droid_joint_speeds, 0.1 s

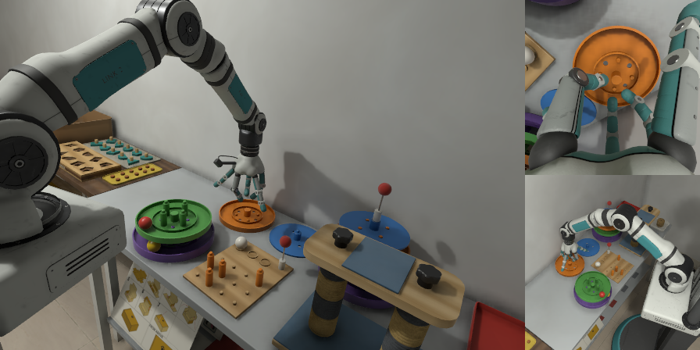R joints 9 55 76 0 49 10, 692 -98 89, -1 0 -100, 95 -32 -1, 30, tips 0 -23 146, 109 -35 133, 14 19 146, -13 18 146, -108 -35 134. Torso joints 746. Base. Camera -172 -459 583, 86 31 -40, 37 -92 9

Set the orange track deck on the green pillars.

[0.01, 0.17, -0.16, 0.00, -0.01, -0.01, 0.79, 0.000, 0.000, 0.000, 0.000, 0.000, 0.000, 0.000, 0.000, 0.000, 0.000, 0.000, 0.000, 0.000, 0.000, 0.000, 0.000, 0.000, 0.000, 0.00]
